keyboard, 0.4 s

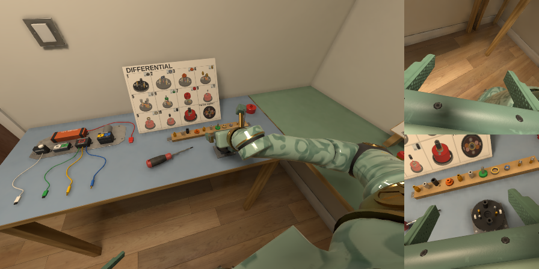R 78 402 408, -20 60 78, 97 1 25, 110. L -212 625 40, 45 51 73, 88 -9 -47, 110. Base. Camera 1324, 0 71 71, 100 0 0

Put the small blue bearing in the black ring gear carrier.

R> d12 f8 w19 j1 x40
